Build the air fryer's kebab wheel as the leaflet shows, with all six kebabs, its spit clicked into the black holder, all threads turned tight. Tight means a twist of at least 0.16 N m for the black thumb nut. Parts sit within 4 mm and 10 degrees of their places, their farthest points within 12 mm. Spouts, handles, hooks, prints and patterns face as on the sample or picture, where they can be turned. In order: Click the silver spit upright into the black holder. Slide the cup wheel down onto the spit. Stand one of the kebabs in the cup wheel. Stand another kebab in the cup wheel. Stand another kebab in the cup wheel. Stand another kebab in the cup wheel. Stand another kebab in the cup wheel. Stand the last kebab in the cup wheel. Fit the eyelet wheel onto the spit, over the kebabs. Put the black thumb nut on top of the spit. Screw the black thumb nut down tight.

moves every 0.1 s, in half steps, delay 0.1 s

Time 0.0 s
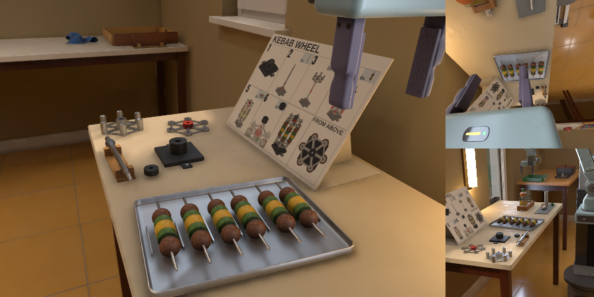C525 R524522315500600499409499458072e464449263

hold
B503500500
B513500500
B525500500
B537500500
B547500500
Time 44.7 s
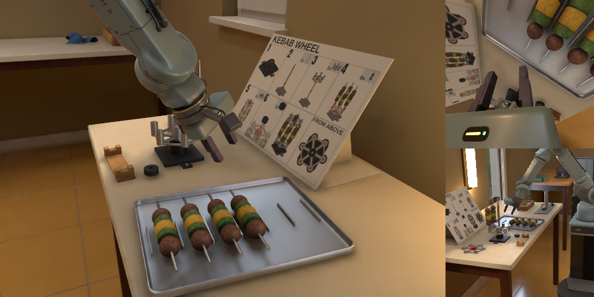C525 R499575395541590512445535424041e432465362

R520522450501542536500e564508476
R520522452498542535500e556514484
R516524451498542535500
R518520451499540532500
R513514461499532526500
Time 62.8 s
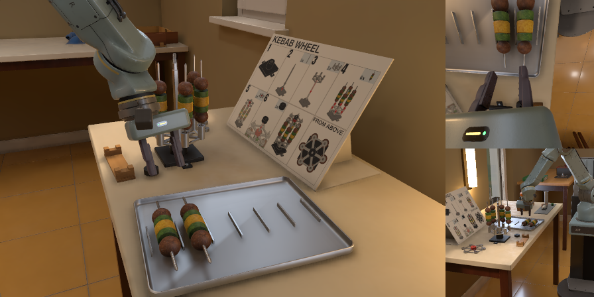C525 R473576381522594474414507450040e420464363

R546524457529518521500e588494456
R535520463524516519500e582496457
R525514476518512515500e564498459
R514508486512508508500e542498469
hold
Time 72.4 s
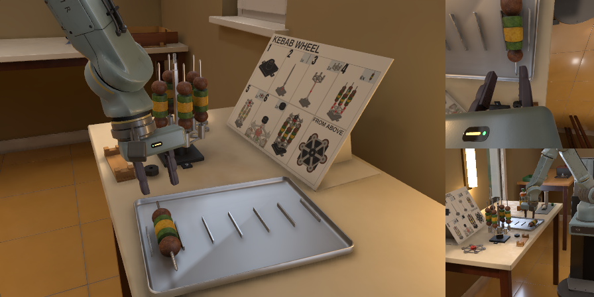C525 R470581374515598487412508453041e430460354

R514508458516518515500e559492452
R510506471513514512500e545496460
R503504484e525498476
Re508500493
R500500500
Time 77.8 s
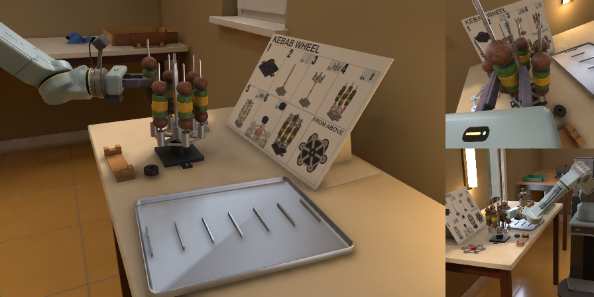C525 R459551444599499511511500401032e374498386

hold
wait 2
R498510501
R498522501
R499530503
R501532502
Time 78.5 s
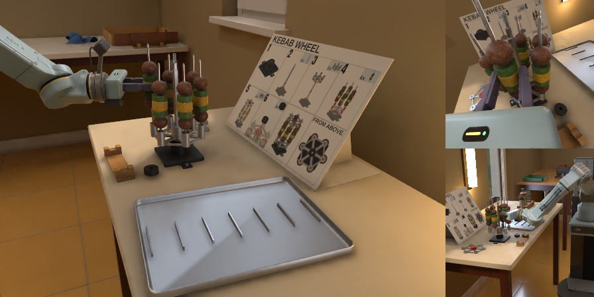C525 R459554444599500511511500401032e374500387

R501534502
R499530503
R498518501
R500506500502500499510
R500500500502500499508
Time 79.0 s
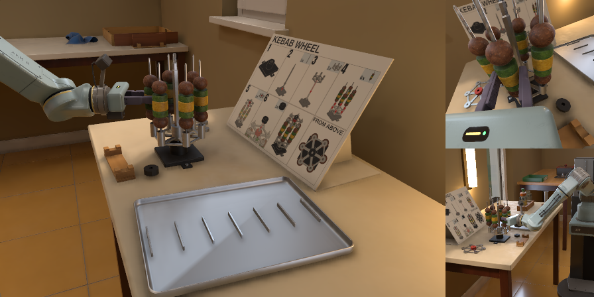C525 R459561445599500511511500401032e374505389

hold
hold
hold
hold
R484500497
R466500495
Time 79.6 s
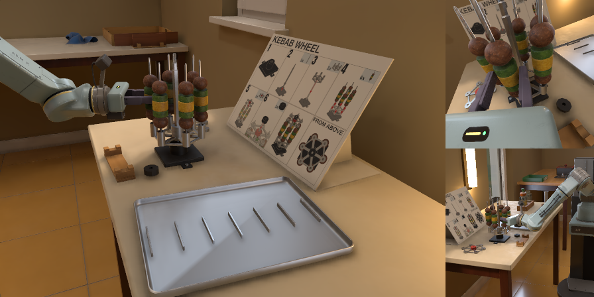C525 R459561445599499511511501401041e374506389

R452502498497498503500
R454506509497496510504
R462516531494492519500
R474532557491486527500
R500544575490482531500
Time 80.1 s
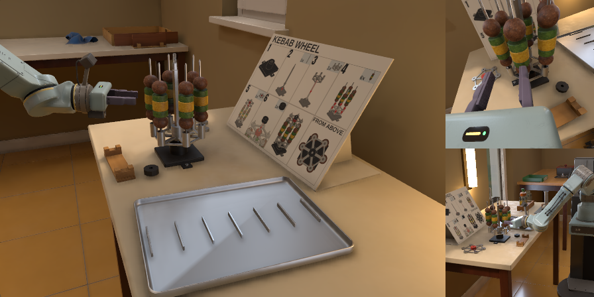C525 R448564449598510516516498401044e370503387

R520552589488476532500
R539558592488474532500
R547556587488472530500
R556554582489470528500
R561552578491470527500
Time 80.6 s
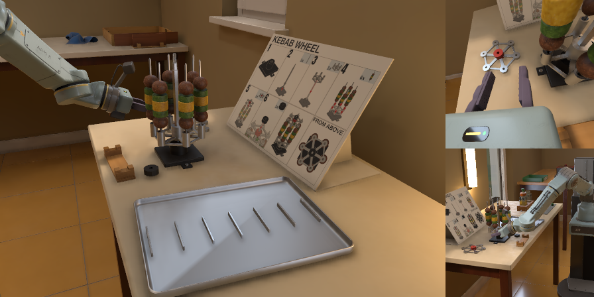C525 R455579472585540533538495408045e389505394

R559546568491472527500
R552538553494474524500
R538526539496478517500
R524516525498486511500
R512506510
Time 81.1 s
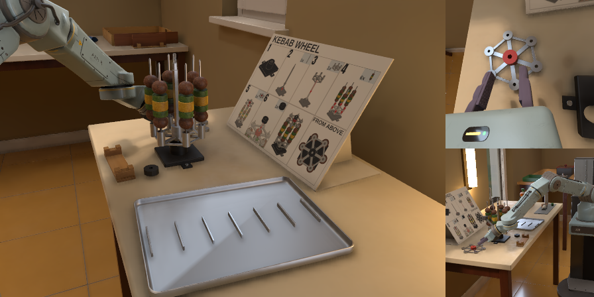C525 R468589487567558547558498419045e413511398

hold
R500502500500498500500
hold
hold
hold
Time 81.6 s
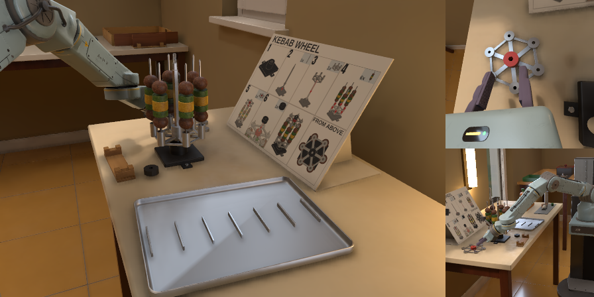C525 R469590487565559548560499420045e416512399

hold
R510508505
R519518512
R526526518
R527526522
R524522519
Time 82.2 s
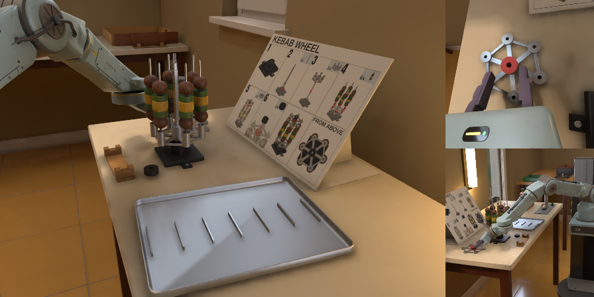C525 R473593490565559548560499420045e419517400

R516514513
R505506507
hold
hold
R500500500500500500460
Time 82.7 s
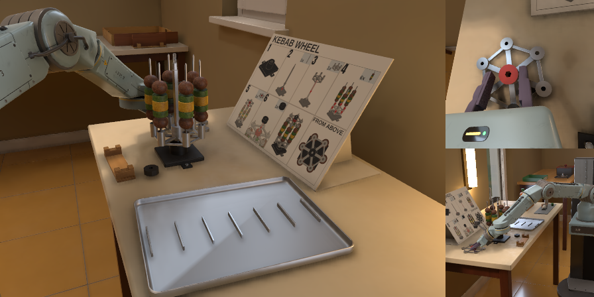C525 R476597493565559548560499420045e423523401

R500500500500500500460
R500500500500500500460
R500500500500500500466
hold
hold
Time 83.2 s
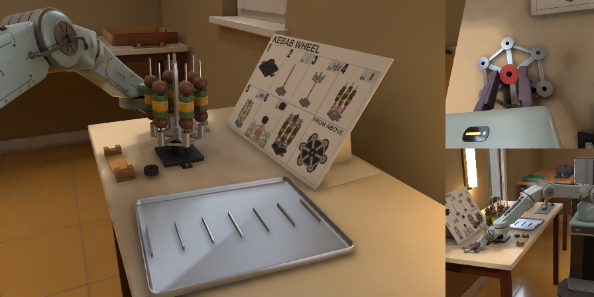C525 R476597493565559548560499420034e423523401

hold
hold
R498480501
R496458500
R485430493502504499500
R472414487502510499500
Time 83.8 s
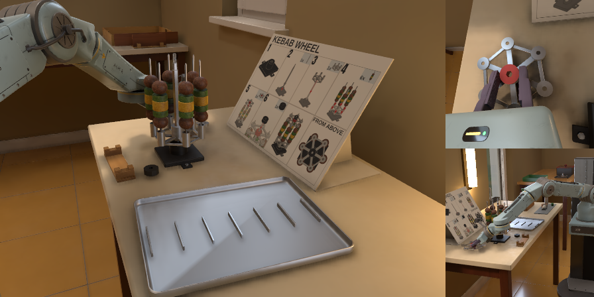C525 R476591492565559548559499420034e423520400

R464404484503512501500
R465400481503512501500
R468400478502514499500
R469398473502516499500e481436471
R474398469502516499500
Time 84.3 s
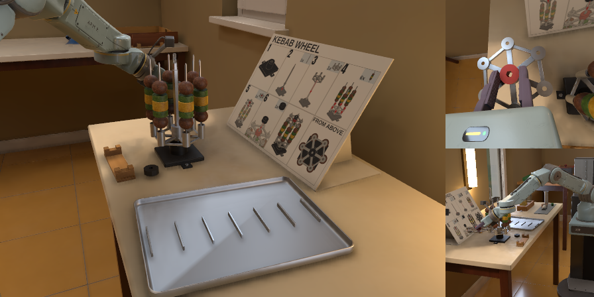C525 R467564488570558541550501413034e416501394

R479400465502518499500
R485400459502520499500
R491404452502522499500
R502410442500526500500
R511422432500530500500
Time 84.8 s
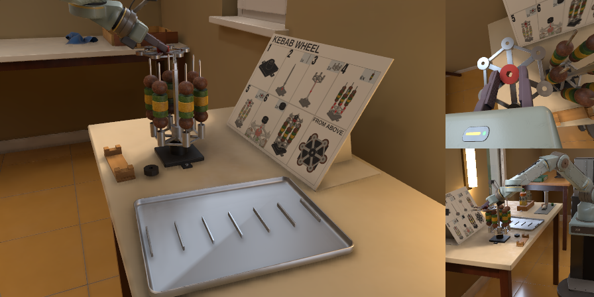C525 R462537476577556529533503406034e410485385

R519442418500534500500
R523468413498536501500
R517498415496536501500
R509522420495534504500
R499530441495526504500
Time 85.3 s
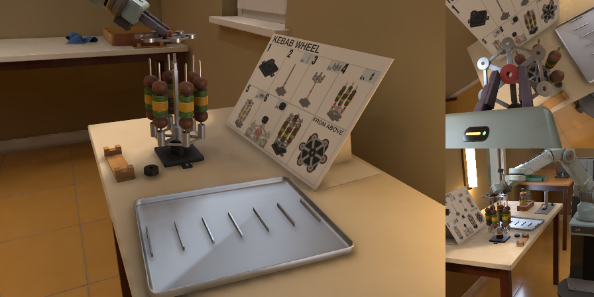C525 R467527454582557503502501400034e408475376

R497526463496518501500
R496516484498508501500
hold
hold
hold
R500500500
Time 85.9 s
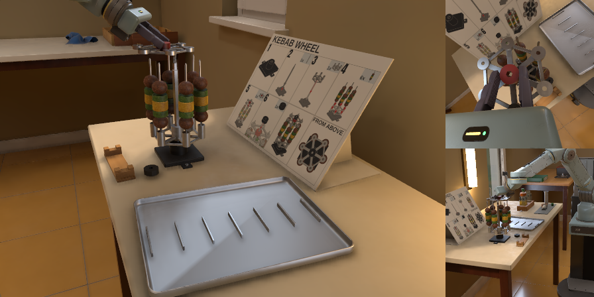C525 R466532447581559493491499400034e406474375

hold
hold
R512498491
R526498484
R531500480501500497500
R526504484501498497500
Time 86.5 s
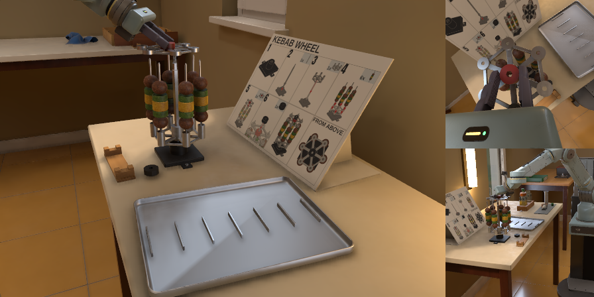C525 R470532445581559493491499400034e408473374

R515510490
R507514495
R500518500
R499520498
R499520498498502501500
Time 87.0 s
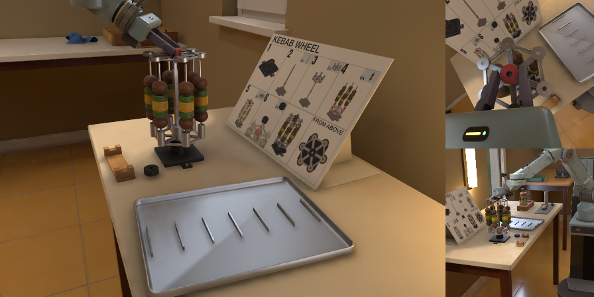C525 R473535443581558494493500400034e409472374

R499518498
R499520498
R499518498
R499518498
R499520498
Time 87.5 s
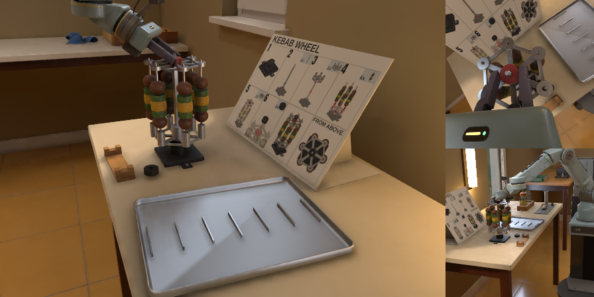C525 R473540443581558494492500400034e409474375

hold
R500504496e508498499
hold
R500500496500502500500
hold
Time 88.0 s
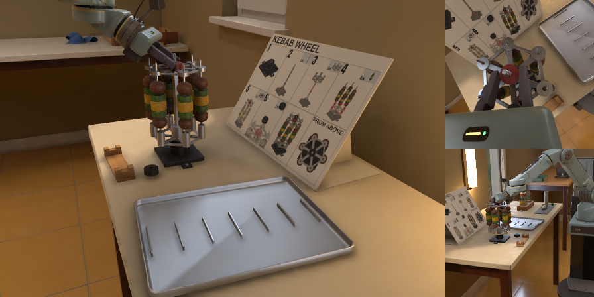C525 R473542443581558493492500400034e410475376

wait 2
R501500497500502500510
hold
R499500498
R497500499498500501500
hold
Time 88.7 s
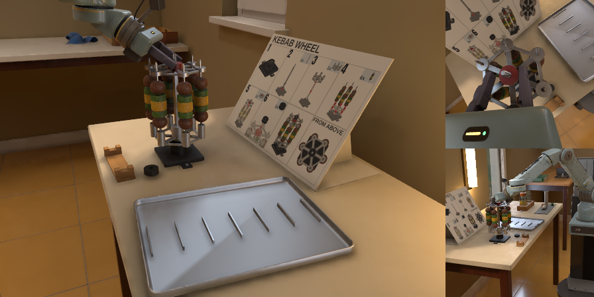C525 R473542443581558493491500400044e410475376

hold
R487490500
R470482500
R449476500501496504500
R435480497501492508500
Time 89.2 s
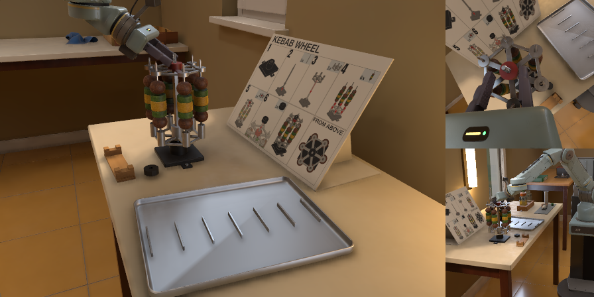C525 R470540443581558492491499400044e408474375

R423496488502486516500
R420516481504480522500
R436538471503478525500
R456560461502480527500
R480576456499482526500
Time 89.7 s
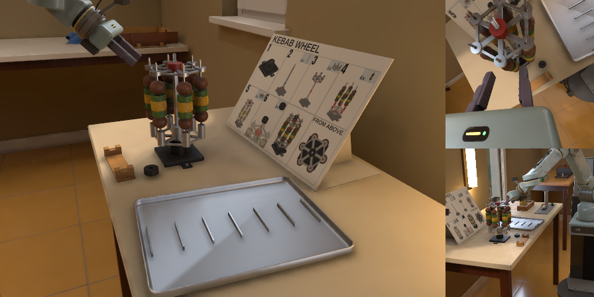C525 R450541439571570505506501400044e405465365

R497586452498482524500
R510588453498486522500
R520588456496488518500
R526588461496490517500
R529590464494490517500
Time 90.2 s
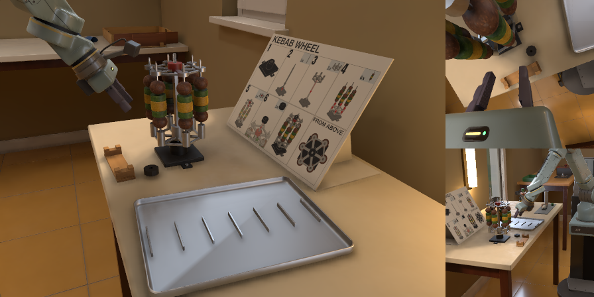C525 R450564426553584513520502402044e412463363

R531586467495492515500
R528576472495492510500
R521556482495494508500
R514534491496498506500
R506516493
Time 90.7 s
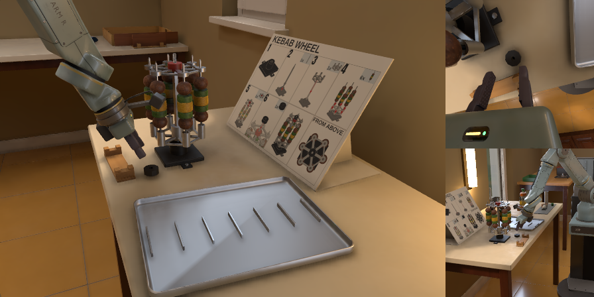C525 R457586418541590512528500404044e420470370

R501504497
hold
hold
hold
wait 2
R503512501
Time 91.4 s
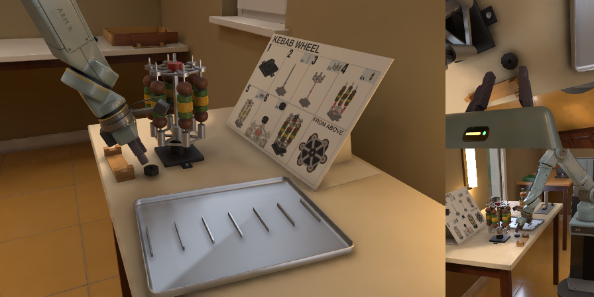C525 R458588417540591511528499404044e421471371

R508524504501502502500
R512534504
R512536504500502500500
R508530505
R508520505
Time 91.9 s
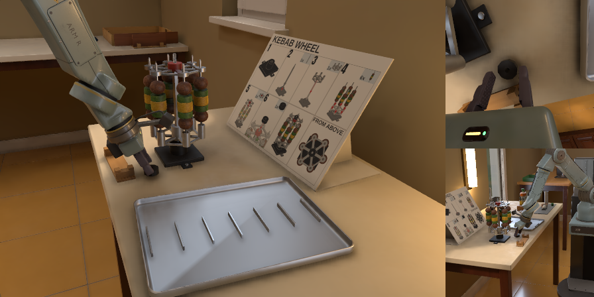C525 R460595418540591510526499404044e422476376

R505510502
hold
hold
R500500500500500500460
R500500500500500500460
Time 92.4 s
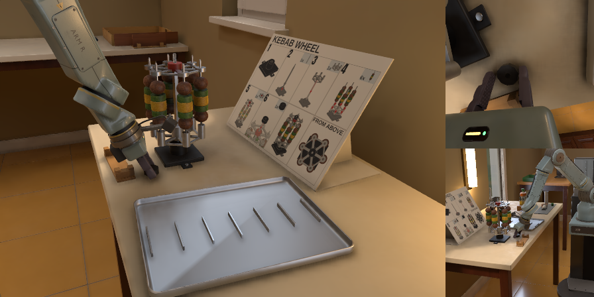C525 R461597419540591510526499404043e422478378

R499500503500500500460
hold
R500500500
hold
hold
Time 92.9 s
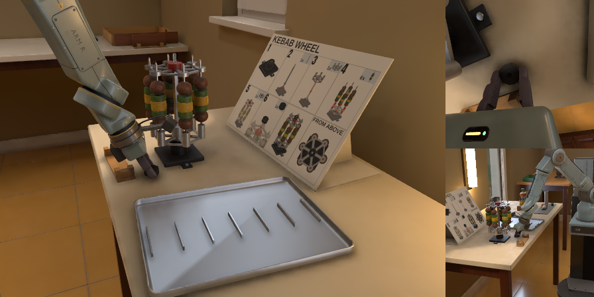C525 R461597419540591510526499404031e422478378

hold
R500480500
R497458499500498500500
R491432499501494502500
R483414500499492503500
R477402502499490503500
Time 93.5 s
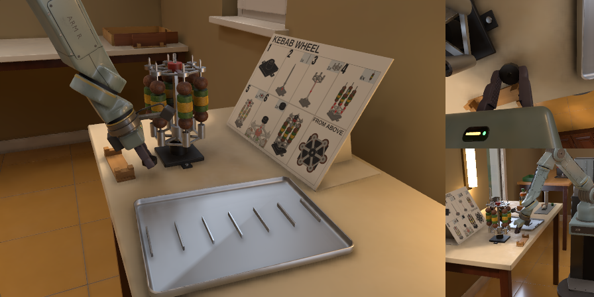C525 R460589419539591512529500404031e424472372

R475400507499486503500
R477396513499484503500
R481400518501486502500
R486398525501484502500
R491400529499484503500
